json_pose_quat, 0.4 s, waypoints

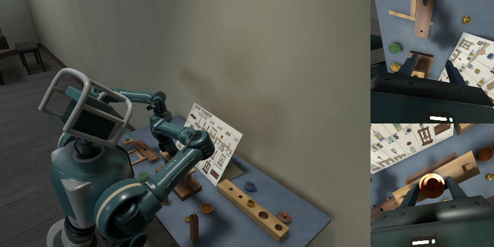R 424 80 163, 33 -10 -94, -27 -96 1, 69. L 466 268 189, 0 0 -100, 100 -1 0, 71. Base. Camera -98 -717 924, 51 69 -51, 80 -60 -3
{"right": {"position": [0.424, 0.080, 0.163], "rotation": [0.027, 0.975, -0.134, 0.174], "gripper": 0.069}, "left": {"position": [0.466, 0.268, 0.189], "rotation": [0.000, 0.711, 0.703, 0.001], "gripper": 0.071}, "base": [0.000, 0.000, 0.000]}

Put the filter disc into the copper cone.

{"right": {"position": [0.418, 0.048, 0.203], "rotation": [0.026, 0.978, -0.134, 0.160]}}
